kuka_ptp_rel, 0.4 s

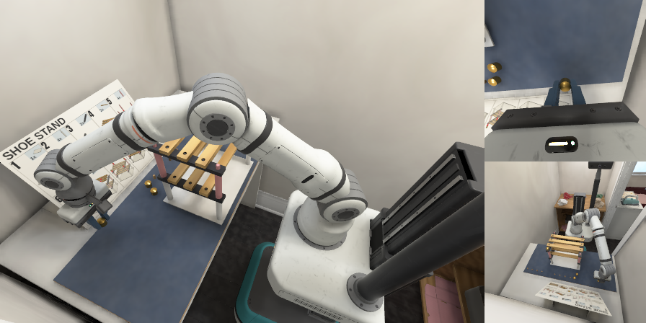R joints -23 45 77 0 58 24, 652 253 946, 1 0 -100, 2 100 0, 21. Torso joints 503. Base. Camera 198 428 1572, 20 -64 -74, -93 -35 6

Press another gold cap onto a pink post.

PTP_REL {A1 0.37, A2 -5.49, A3 -4.66, A4 0.02, A5 10.15, A6 -0.40}
GRIP(0.2)
